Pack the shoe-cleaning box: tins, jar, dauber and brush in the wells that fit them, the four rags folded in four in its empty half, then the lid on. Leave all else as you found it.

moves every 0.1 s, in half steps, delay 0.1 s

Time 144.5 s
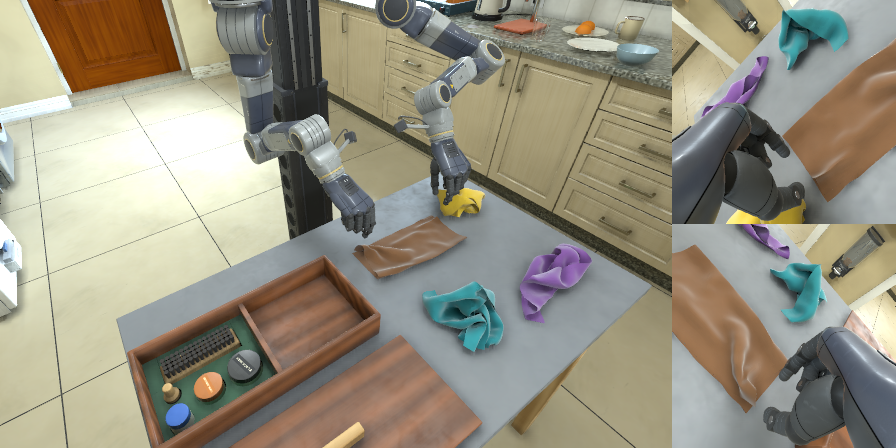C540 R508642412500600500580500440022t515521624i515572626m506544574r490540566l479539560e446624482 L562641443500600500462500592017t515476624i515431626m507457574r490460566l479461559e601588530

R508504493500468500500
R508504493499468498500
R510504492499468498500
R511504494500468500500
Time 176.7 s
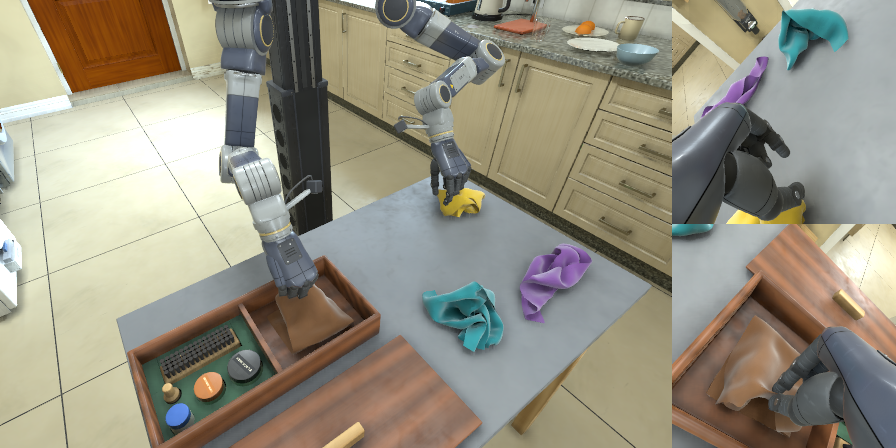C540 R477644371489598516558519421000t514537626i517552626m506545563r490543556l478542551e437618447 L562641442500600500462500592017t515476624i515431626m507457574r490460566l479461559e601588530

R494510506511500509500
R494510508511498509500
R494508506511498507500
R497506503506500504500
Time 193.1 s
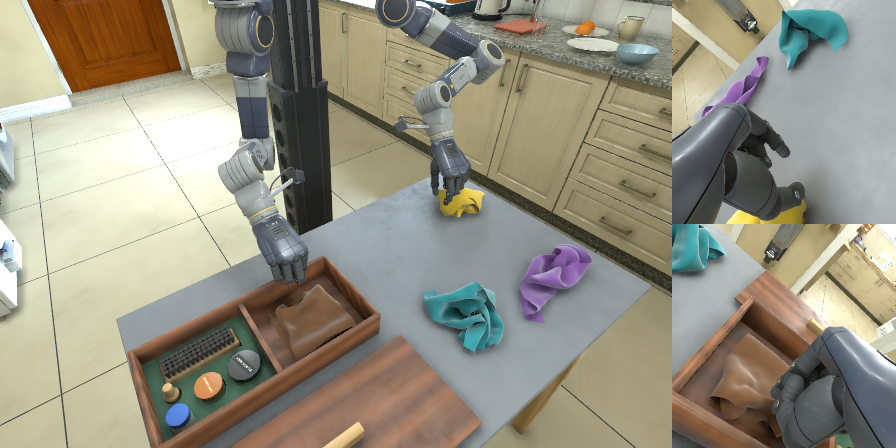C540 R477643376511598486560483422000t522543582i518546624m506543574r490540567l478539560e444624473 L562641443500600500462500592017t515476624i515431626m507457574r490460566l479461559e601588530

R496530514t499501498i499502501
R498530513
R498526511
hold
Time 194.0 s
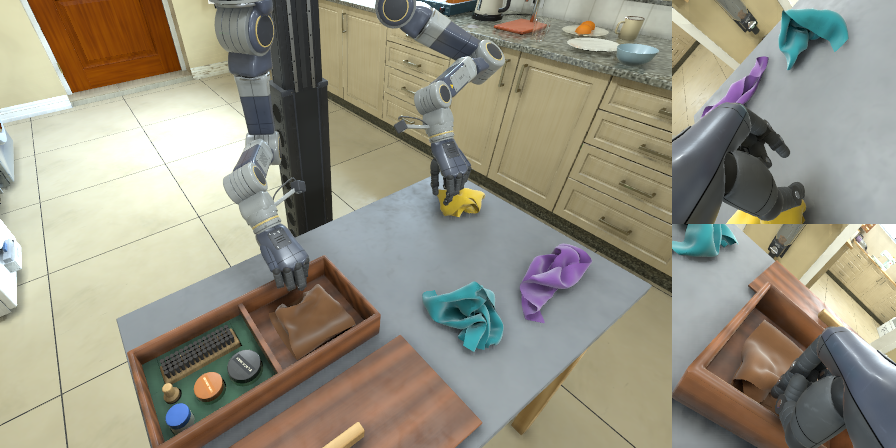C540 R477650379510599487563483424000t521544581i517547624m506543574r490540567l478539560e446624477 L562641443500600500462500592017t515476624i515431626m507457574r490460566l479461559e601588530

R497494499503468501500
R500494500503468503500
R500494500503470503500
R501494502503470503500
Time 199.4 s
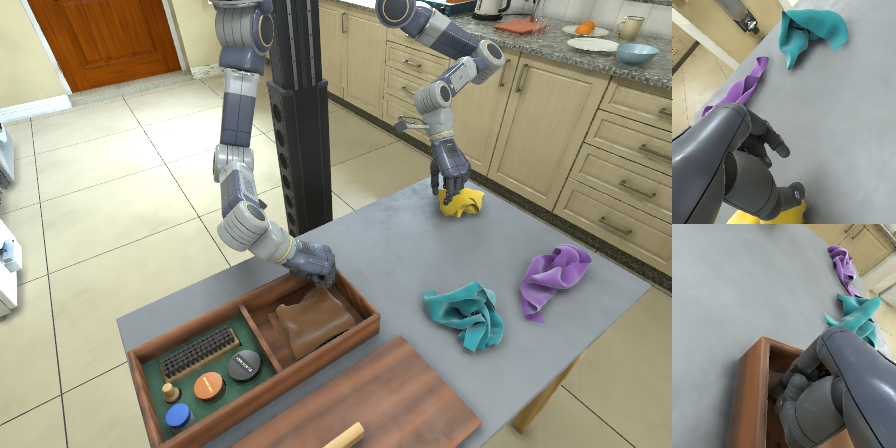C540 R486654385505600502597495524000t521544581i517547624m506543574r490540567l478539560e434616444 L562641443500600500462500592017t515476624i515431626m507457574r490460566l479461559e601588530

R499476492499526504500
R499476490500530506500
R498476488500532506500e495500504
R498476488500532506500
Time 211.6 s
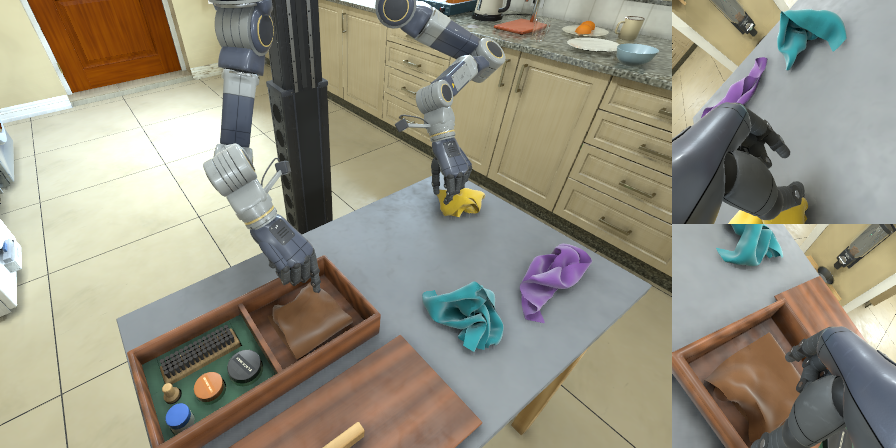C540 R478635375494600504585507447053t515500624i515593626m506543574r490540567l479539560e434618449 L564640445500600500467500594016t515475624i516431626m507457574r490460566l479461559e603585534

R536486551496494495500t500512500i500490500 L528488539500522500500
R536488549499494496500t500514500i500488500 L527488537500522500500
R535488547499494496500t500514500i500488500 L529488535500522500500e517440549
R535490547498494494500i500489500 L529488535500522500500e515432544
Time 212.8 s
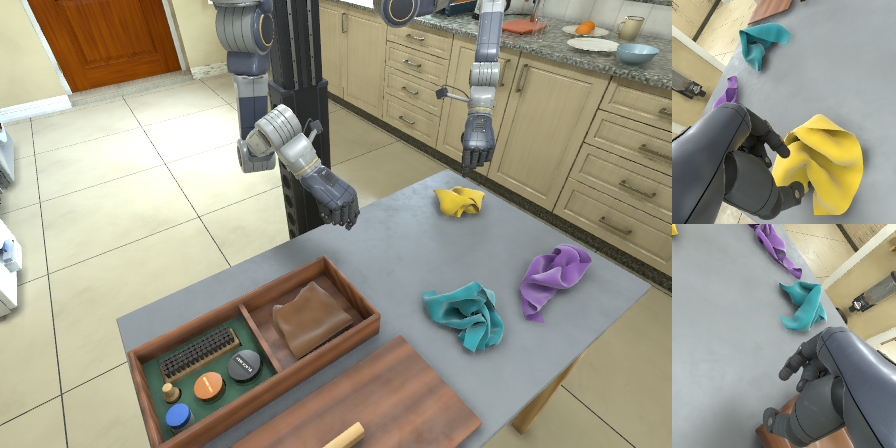C540 R498631408500600500591500459020t515522624i515571625m506543574r490540566l479539559e443624470 L583637468500600501521499598016t515475624i516432626m507457574r490460566l479461559e609535548

R509498527500496500500 L508504512500512500500e497538541
R506498525500496500500 L506504513498512501500e493564561
R503500516 L507510515498508501500e493552547
R500500506 L506518513e496532520
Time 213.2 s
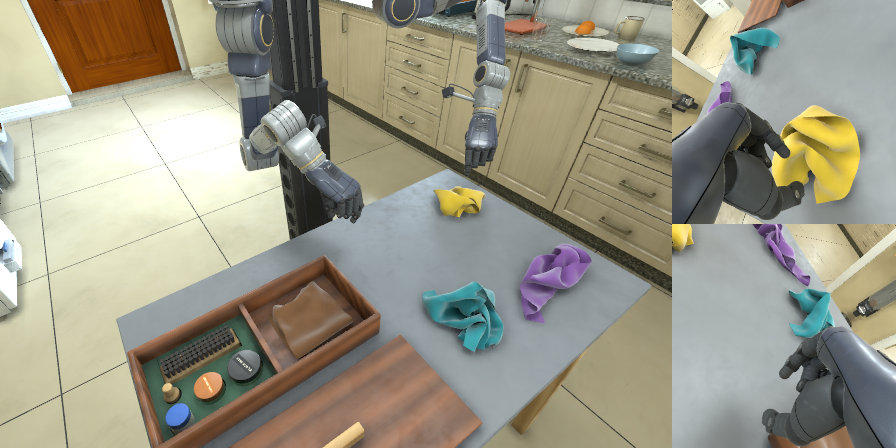C540 R500631413500600500592500461022t515521625i516573625m506544574r490540566l478539560e444624474 L586638471500600500529500596016t515475624i516432626m507457574r490460566l479461559e608540555

L502522506
L498524501
L497514499
hold
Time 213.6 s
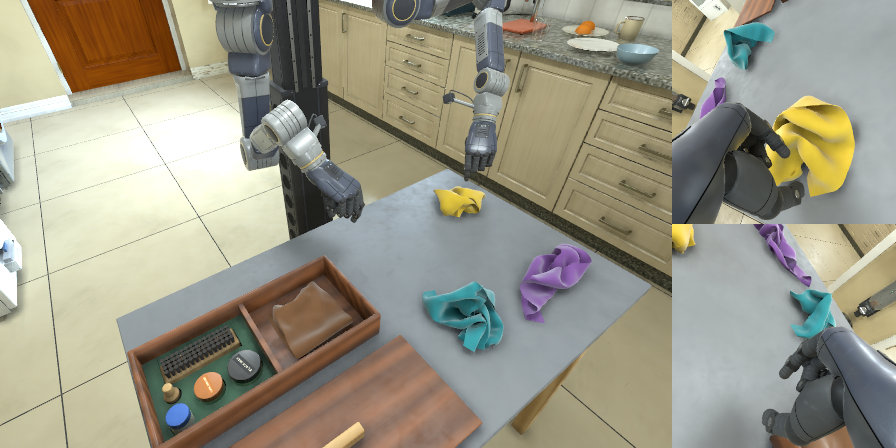C540 R500631413500600500592500461022t515521625i516573625m506544574r490540566l478539560e444624474 L587643472500600500530500595016t515475624i516432626m507457574r490460566l479461559e607546558

hold
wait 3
R497500499
hold
R496500501
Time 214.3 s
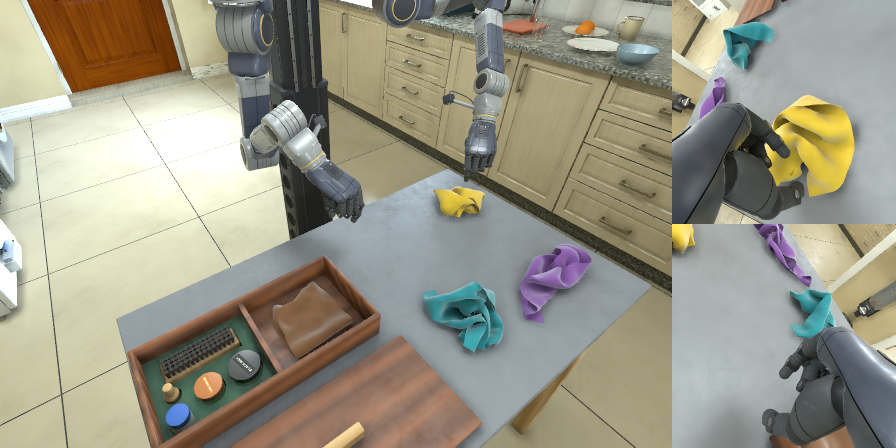C540 R500631413500600500592500461022t515521625i516573625m506544574r490540566l478539560e444624474 L587644472500600500530500595016t515475624i516432626m507457574r490460566l479461559e607547558

hold
hold
L496512501500508500500t500498500i500504499
L496524499500516500500t500493499i500509498m500500499r500500499l500500499
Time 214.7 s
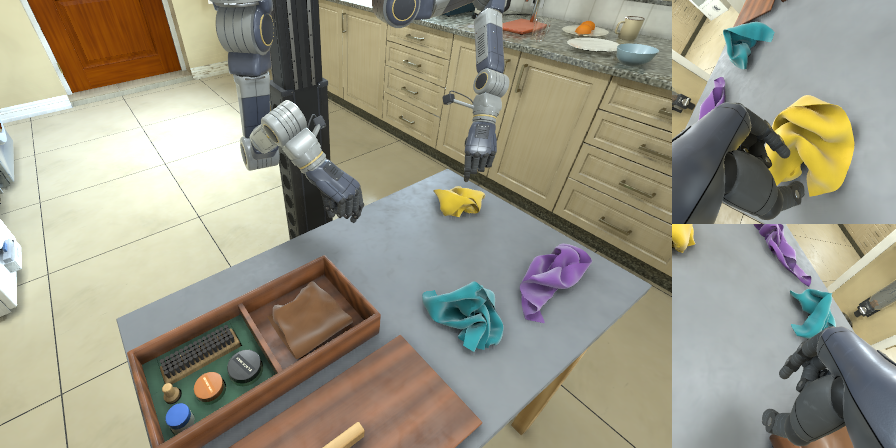C540 R500631413500600500592500461022t515521625i516573625m506544574r490540566l478539560e444624474 L587644472500600500531500595016t515475624i516432626m507457574r490460566l479461559e607547558

L496528499500518500500t500498499i500503499m499500500r500499500l500501500
L498528501500518500500t500493498i501507498m500500499r500500499l500500499
L496528501500518500500t500501501i500496501m500500501r500500501l500500501
L496524499500516500500i499496501
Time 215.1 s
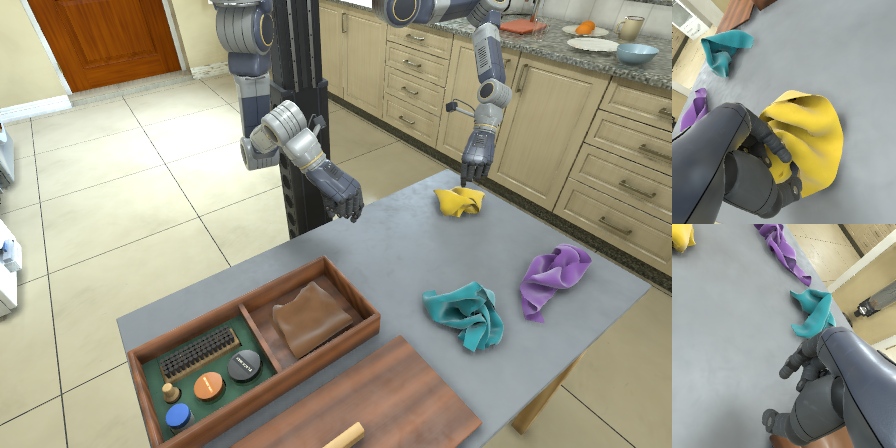C540 R500631413500600500592500461022t515521625i516573625m506544574r490540566l478539560e444624474 L586651472500600500545500589006t515469623i516439624m506457573r490460566l479461559e606560560

L496520499500510500500
L496518501e501512491
L498516501
L500512500
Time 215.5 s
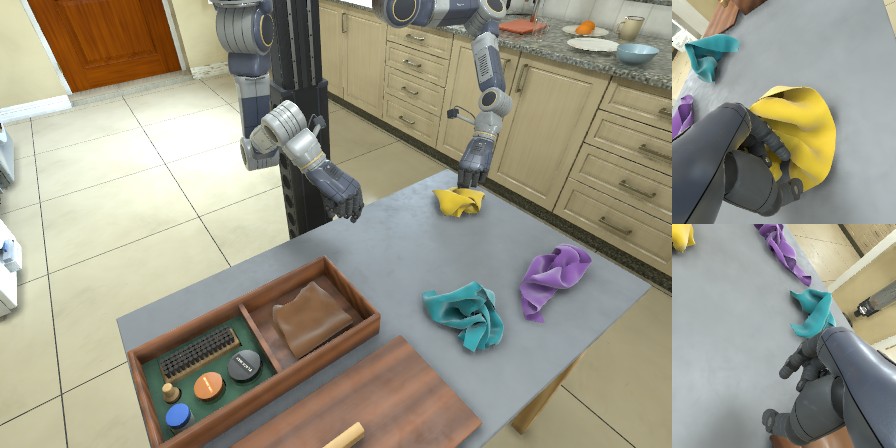C540 R500631413500600500592500461022t515521625i516573625m506544574r490540566l478539560e444625474 L586656471499600500549500587011t515472625i515435625m506457574r490460567l479461560e606564558

L498512501
L496512501
L496512501
L498512501
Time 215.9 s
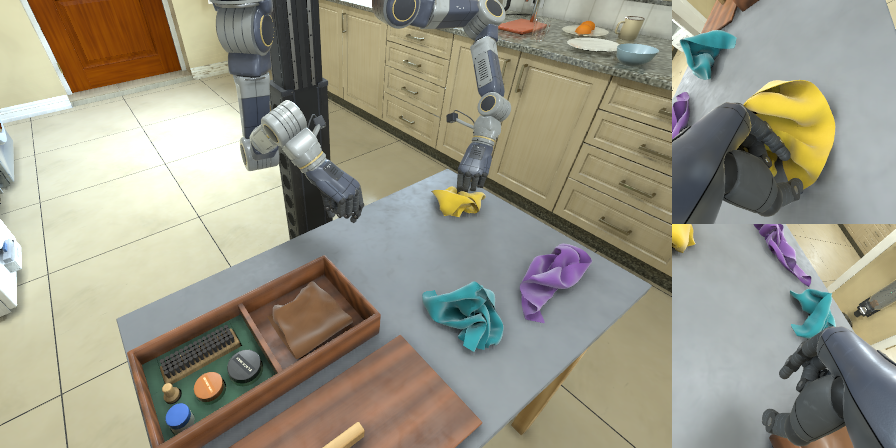C540 R500631413500600500592500461022t515521625i516573625m506544574r490540566l478539560e444625474 L586659471499600500549500587011t515472625i515435625m506457574r490460567l479461560e605567558

hold
L499504503
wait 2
Lt499494500i500503501
Lt500494500
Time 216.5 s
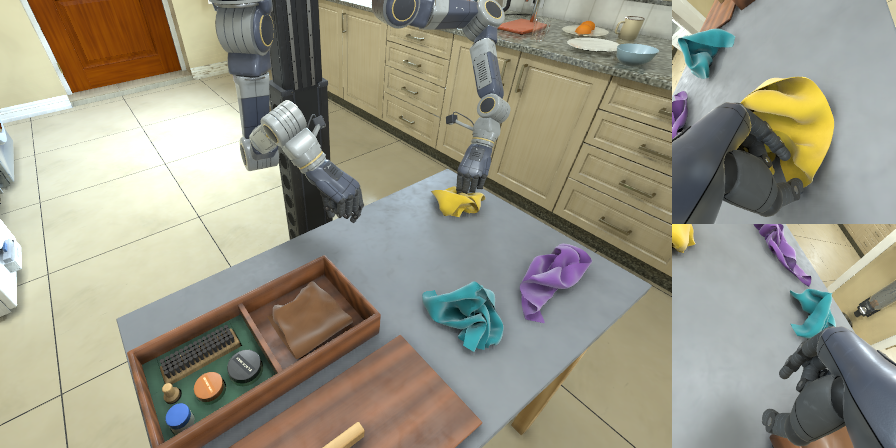C540 R500631413500600500592500461022t515521625i516573625m506544574r490540566l478539560e444624474 L586659471500600500549500587011t515472625i515435625m506457574r490460567l479461560e605567558

Lt500494500i501505500
Lt500495500i501507500
Lt500495500i501507500
Lt500494499i501508499
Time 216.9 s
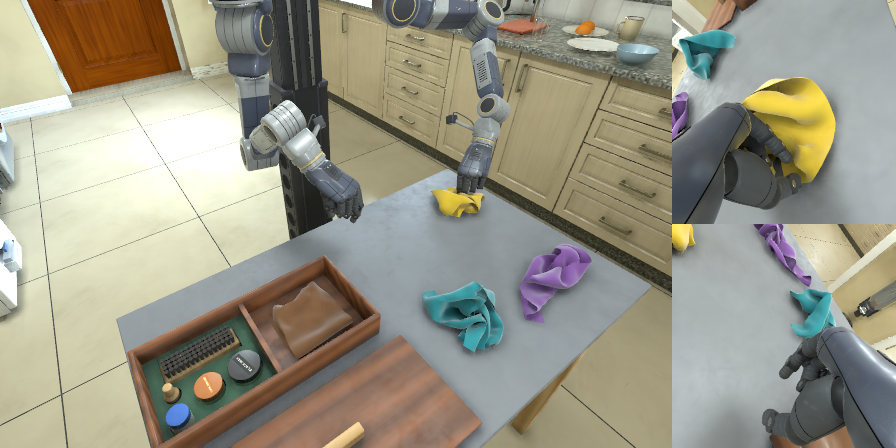C540 R499631413500600500592500461022t515521625i516573625m506544574r490540566l478539560e444624474 L586659471499600499549501587002t515465625i516439627m506457574r490460567l479461560e605567558

Lt500493499i500503499
Lt500495500
Lt500496500
Lt500495500
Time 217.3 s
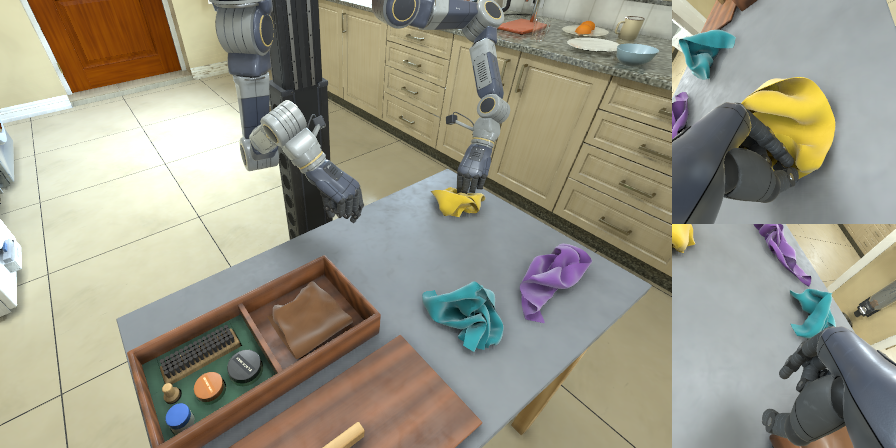C540 R499631413500600500592500461022t515521625i516573625m506544574r490540566l478539560e444625474 L586659471499600500549501587000t515459625i516442626m506457574r490460567l479461560e605567558

Lt500495500
Lt500495500
Lt501495498i501507498m500500499r500500499l500500499
Lt502487495i503515495m500500497r500500497l500500497
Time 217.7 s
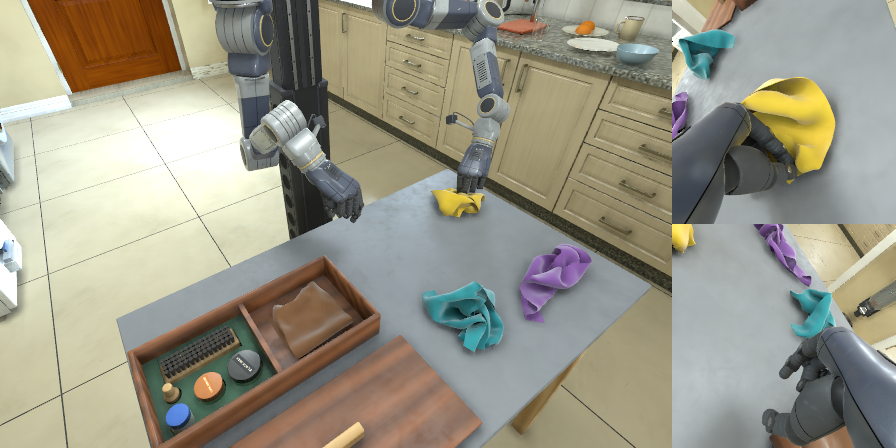C540 R500631413500600500592500461022t515521625i516573625m506544574r490540566l478539560e444625474 L586659471499600500549501587000t515454625i516443625m506456574r490460566l478461560e605567558

Lt502483493i503520493m500500497l501500497
Lm500500497r500500497
Lm500500497r500500497l501499498
Lm500500497r500500497l501499498
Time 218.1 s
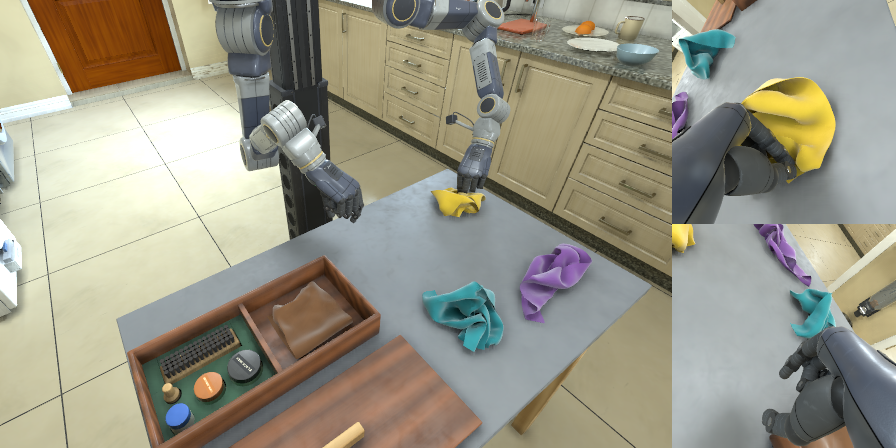C540 R499631413500600500592500461022t515521625i515573625m506544574r490540566l478539560e444625474 L586659471499600500549501587000t514455625i516446626m506456571r490460563l479461557e605567558

Lm500500497r500500497l500500498
Lm500500497r500500497l500500498
Lm500500497l500500498
L499500503m500500497r500499497l500499498
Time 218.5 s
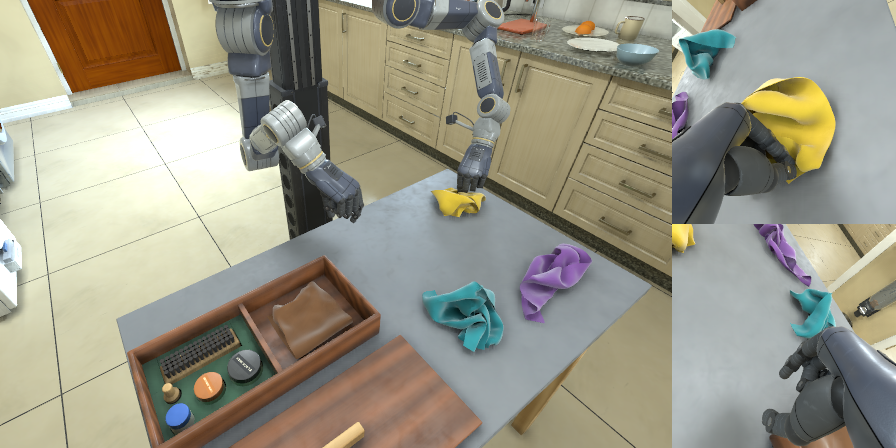C540 R500631413500600500592500461022t515521625i516573625m506544574r490540566l478539560e444625474 L586659471499600500549501587000t514455625i516446626m506456566r490460559l479460553e605567558

L499494503m500500497l500499498
L498490501m500499498
L498486501m500499498r499499499l500499499
L498484501
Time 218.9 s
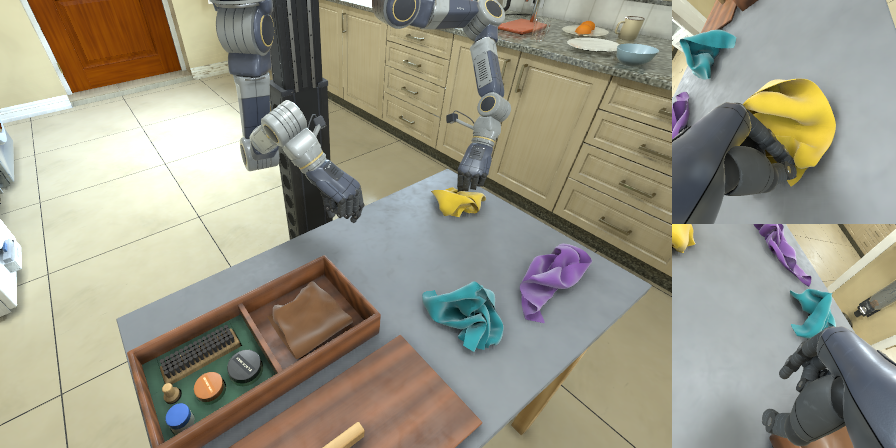C540 R500631413500600500592500461022t515521625i516573625m506544574r490540566l478539560e444625474 L586658471499600500549500587000t514455625i516446626m506455563r490459557l478459551e605566558

L498484501r500498499
L496480499
L494474496500496500500e508472493
L492470494500494500500
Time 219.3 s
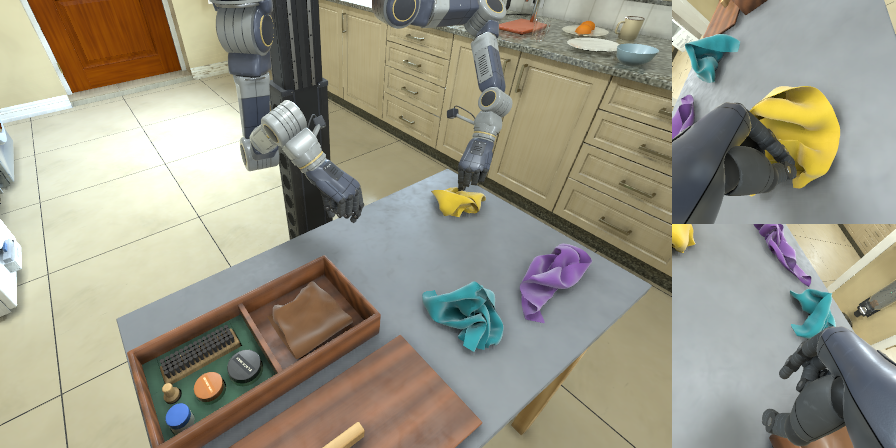C540 R500631413500600500592500461022t515521625i516573625m506544574r490540566l478539560e444625474 L586654471500600500549500587000t514455625i516446626m506455563r490457556l478458551e606564559

L492468494500494500500t503484492
L492468494500494500500t502488494i502514494m500499499r499499499l500499499
L492468494500494500500t501497498i501504498m500499498r499499498l500499498
L492474496t501498498i501503499m500500501r500500501l500501501
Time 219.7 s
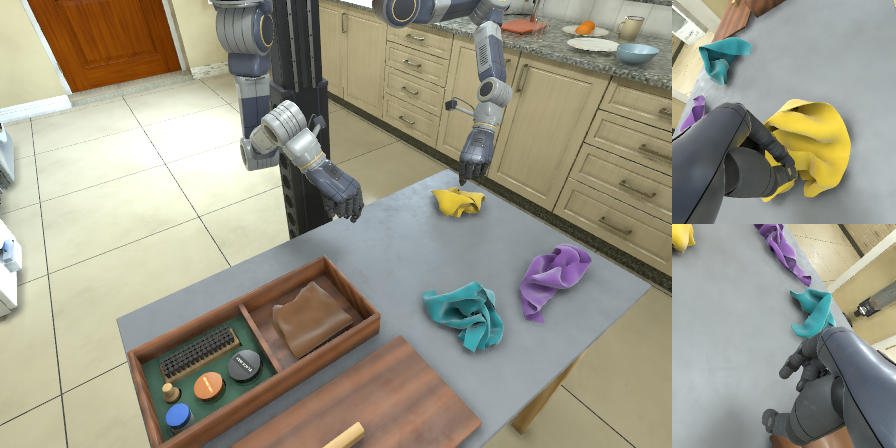C540 R500631413500600500592500461022t515521625i516573625m506544574r490540566l478539560e444624474 L584647470499600500544500590000t514456624i516446625m506454562r490457555l478458550e607557557

L496488499500498500500i501502499m500501503r500501503l501502503
Lt501497498m500502505r500502504
Lt501497499r500501503l501501503
Lm500500503
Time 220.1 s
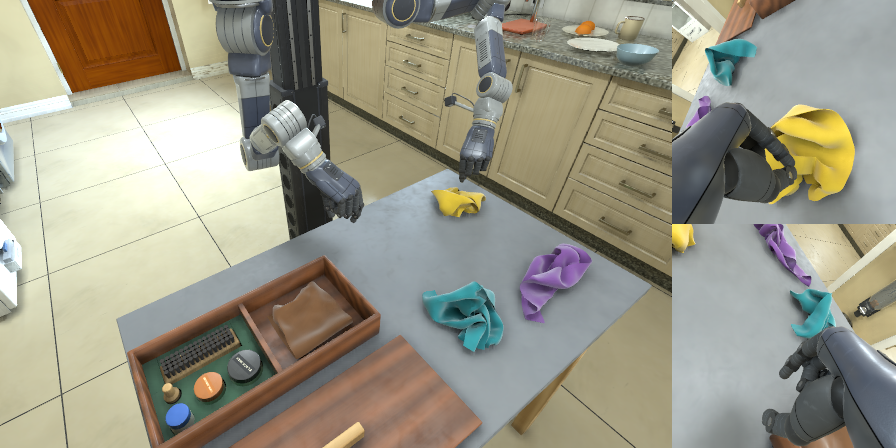C540 R500631413500600500592500461022t515521625i516573625m506544574r490540566l478539560e444624474 L584645469499600500543500590000t515457623i517446625m507456566r490458559l478460553e608553557

L497502503499502498500t500499500i500501500m500500502r500500502
L496506508498508501500t500508501i499493501m500500504r500501503l500500502
L496508512498512501500t500517501i498485501m500500505r500502504l500501504
L498510511498510501500t500519500i498484500m500500502r500502504l500501504
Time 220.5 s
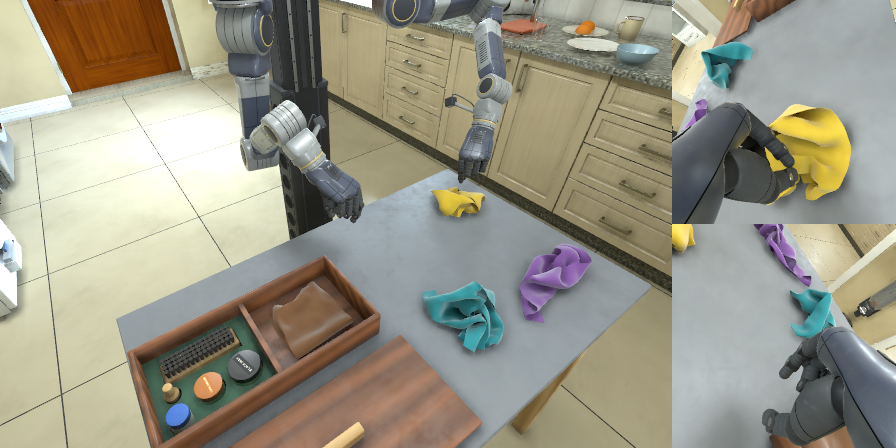C540 R500631413500600500592500461022t515521625i516573625m506544574r490540566l478539560e444624474 L584646470499600499547501589000t515462624i516442626m507456570r490459562l478460556e607555558

L498510511498510501500m500500502r500501503l501501503
L498510511498512501500m500500502r500500502
L497510509498512501500r500499501
L496512508498510501500t501500500m500500502
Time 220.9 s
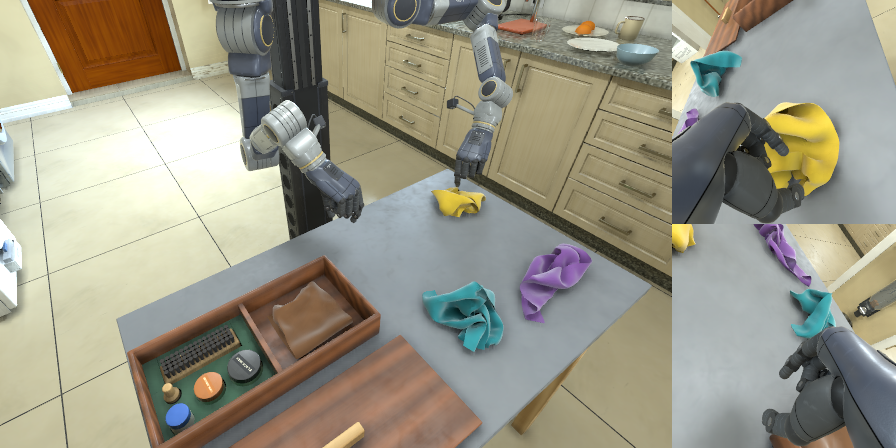C540 R500631413500600500592500461022t515521625i515573625m506544574r490540566l478539560e444624474 L583648473499600498554502584021t514478624i515428626m507456573r490460566l479461559e605561562

L496514508498508501500e496514501
L497516505t500499500
L497518503
L496518501
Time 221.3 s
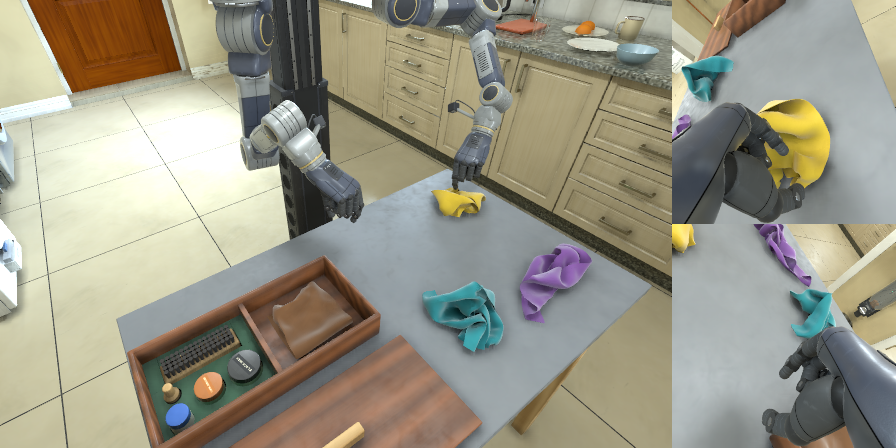C540 R500631413500600500592500461022t515521625i516573625m506544574r490540566l478539560e444624474 L583653474498600497558504581020t515477624i515428626m507456574r490460566l479461559e604565562

L498518501
L499516503
L498512501
L498510501
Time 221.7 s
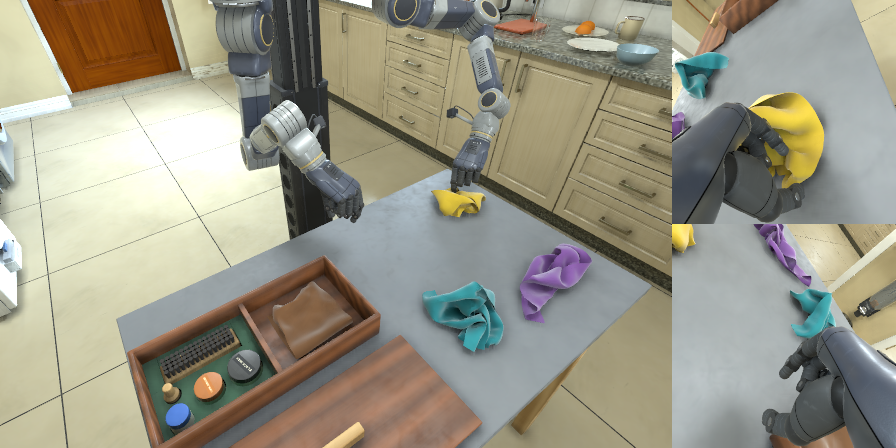C540 R500631413500600500592500461022t515521625i516573625m506544574r490540566l478539560e444624474 L583656474498600497558504582020t515477624i515428626m507456574r490460566l479461559e603568562

L498510501
L498512501i500501500
L498512501
L498510501
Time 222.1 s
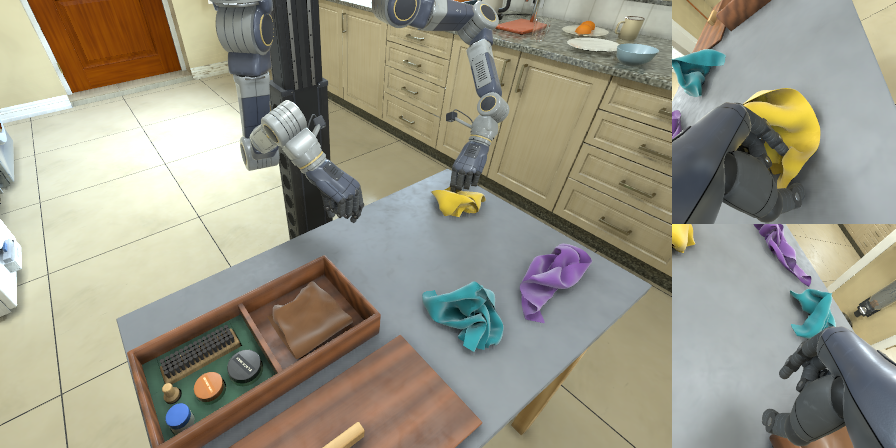C540 R500631413500600500592500461022t515521625i516573625m506544574r490540566l478539560e444624474 L583659474498600497558504582020t515477624i515428626m507456574r490460566l479461559e603570562

L498506501i500501500
L498506501t500500501
Li500501500
hold
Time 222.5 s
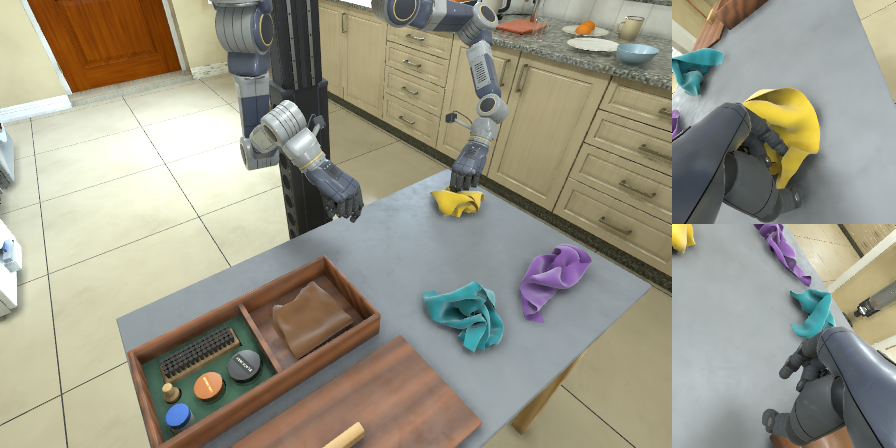C540 R499631413500600500592500461022t515521625i516573625m506544574r490540566l478539560e444624474 L583659474498600497558503582020t515477624i515429626m507456574r490460566l479461559e603571561

hold
hold
Lt500495500i500506500
hold
Lt500495500i500506500
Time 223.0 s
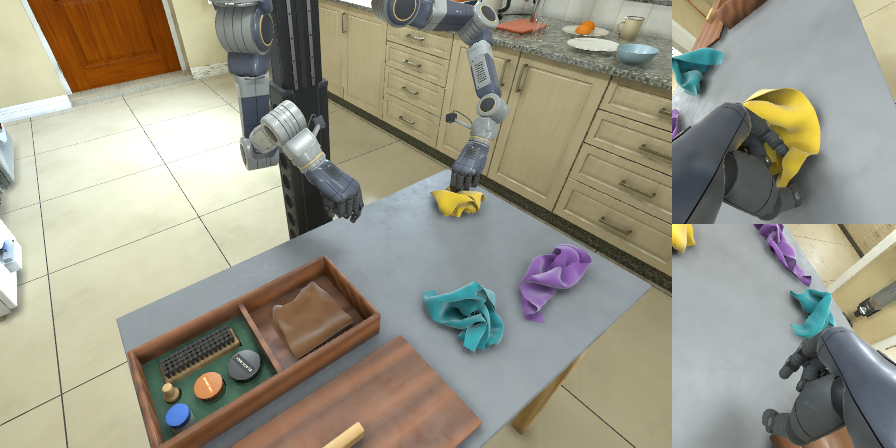C540 R499631413500600500592500461022t515521625i516573625m506544574r490540566l478539560e444624474 L583659474498600498558503582017t515476625i515432626m507456574r490460566l479461559e603570561

Lt500494500i500506500
Lt500494500i501506500
Lt500493500i501507500
Lt500492499i501507500
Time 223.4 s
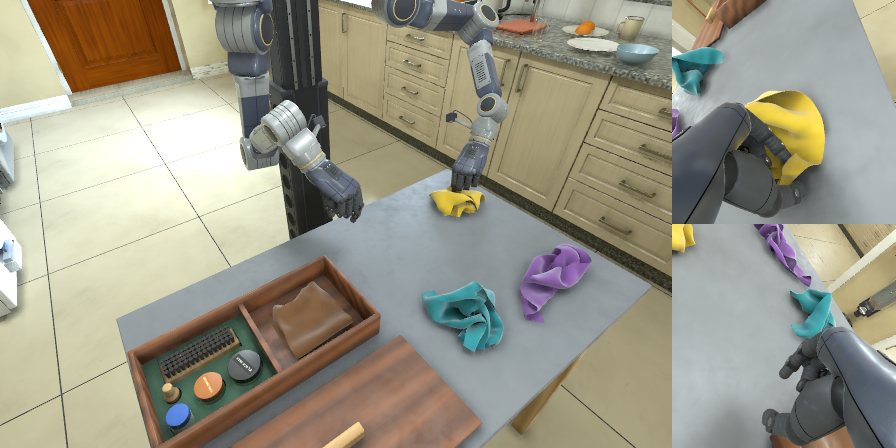C540 R500631413500600500592500461022t515521625i516573625m506544574r490540566l478539560e444624474 L583659474498600498558503582012t515475625i516440626m507456575r490460566l479461559e603570561

Lt500490499i501507500
Lt500490499i501507499
L496508499t500489499i501507499
Lt500488498i501506498
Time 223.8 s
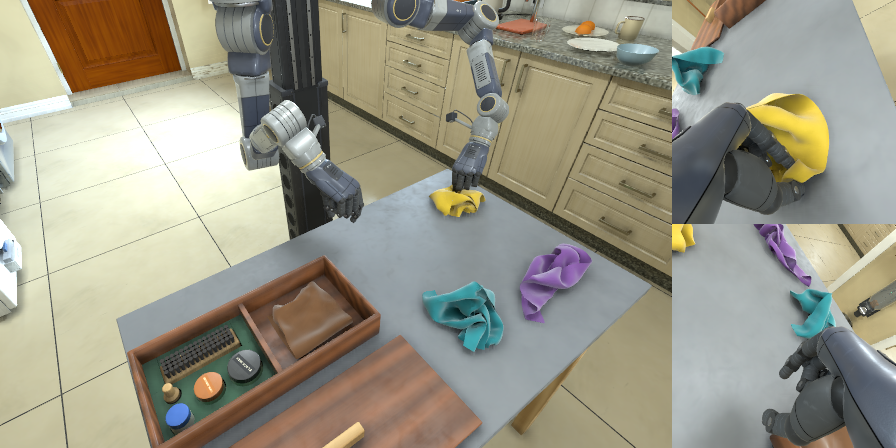C540 R500631413500600500592500461022t515521625i515573625m506544574r490540566l478539560e444624474 L583659474499600498558502582007t515473626i517447626m507456575r490460566l479461559e603570561

Lt500488499
Lt500488499
Lt500489499
Lt500486498
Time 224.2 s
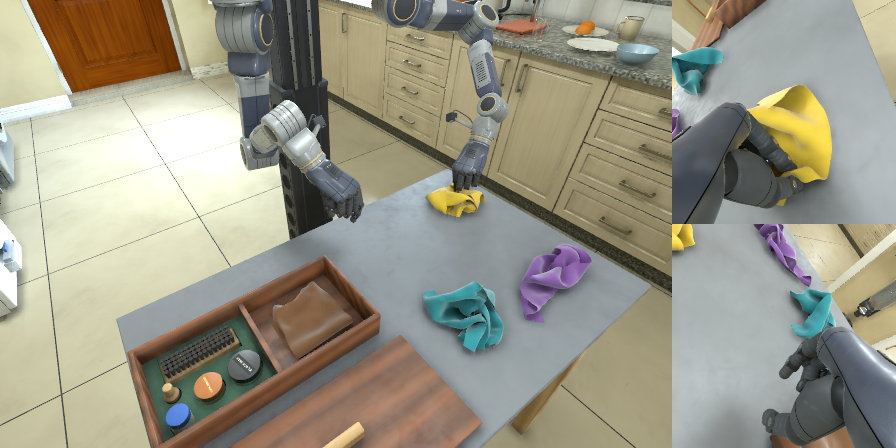C540 R499631413500600500592500461022t515521625i516573625m506544574r490540566l478539560e444624474 L583659474499600498558502582000t515469627i518455623m507456575r490460566l479461559e603570561

Lt500484498
Lt500485497i500499500
Lt501481494i501506497m500500498r500500499l500500499
Lt502473492i502513495m500500497r500500497l500500498
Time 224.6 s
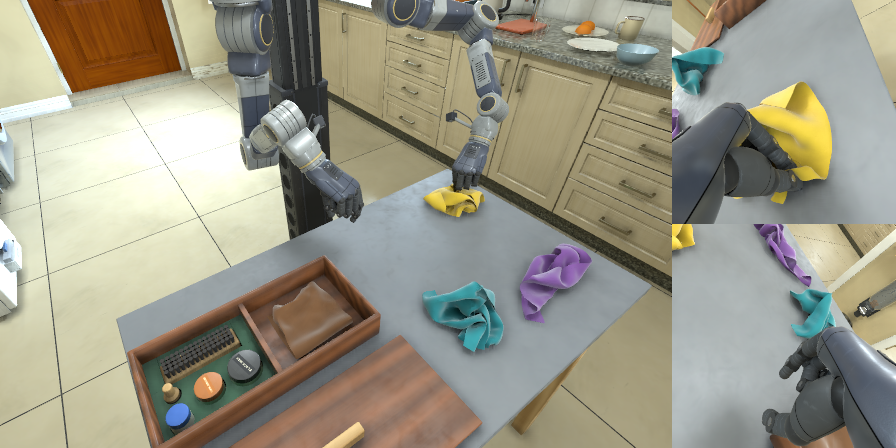C540 R499631413500600500592500461022t515521625i516573625m506544574r490540566l478539560e444624474 L583659474499600498558502582000t515468627i518454624m507456575r490460566l479461559e603570561

Lt502469490i503516492m500500497l501500497
Lm500500497r500500497
Lm500500497r500500497l501499497
Lm500500497r500500497
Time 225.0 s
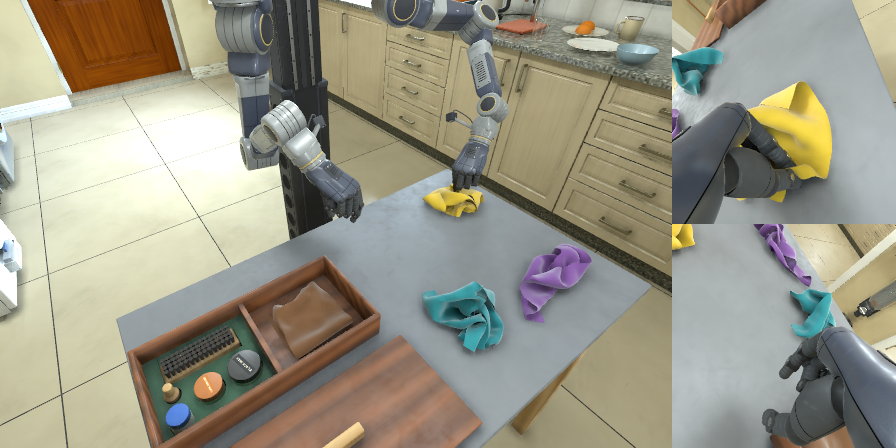C540 R500631413500600500592500461022t515521625i516573625m506544574r490540566l478539560e444624474 L583659474498600498558503582000t514466627i517453624m507456571r490460563l479461557e603570561

Lm500500497r500500497l500500498
Lm500500497r500499497l500500498
Lm500500497l500500498
Lm500500497r500499498l500499498
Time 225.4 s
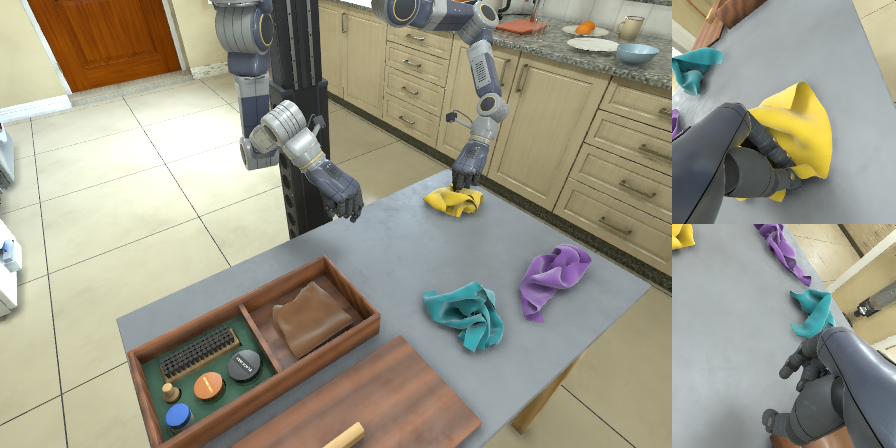C540 R499631413500600500592500461022t515521625i516573625m506544574r490540566l478539560e444624474 L583659474498600498558503582000t514465627i517453624m507456567r490460559l479461554e603570561

L497500499m500500497
L497490499m500499498r499499499l500499499e503492501
L497480499r499499499l500499499
L496476501
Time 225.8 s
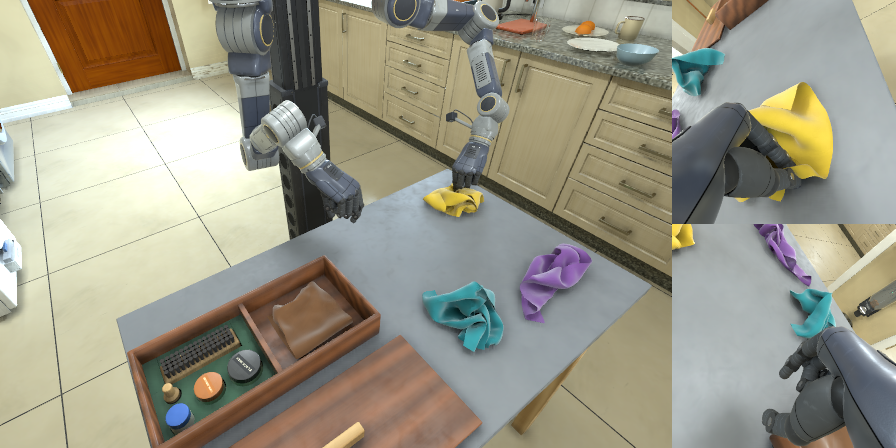C540 R500631413500600500592500461022t515521625i516573625m506544574r490540566l478539560e444625474 L583658474498600498558503582000t514465627i517453624m507455563r490458557l479459552e603568561

L496472499500496500500r500499499
L496468495500490500500l500499500
L497468492500488500500
L496468495500488500500
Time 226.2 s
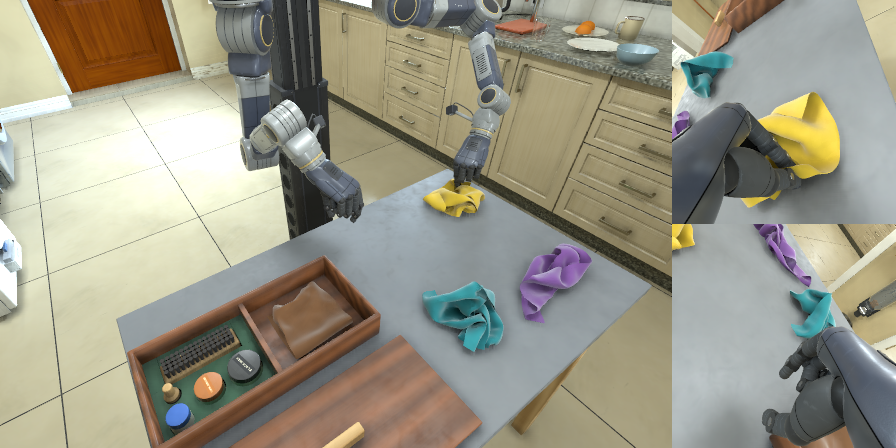C540 R500631413500600500592500461022t515521625i516573625m506544574r490540566l478539560e444624474 L583651473498600497554503584000t514465627i517453624m507455563r490457556l478458551e604563562

L496468493500488500500r500499500e508464497
L496470495500490500500e508464493
L497482497500494500500
hold
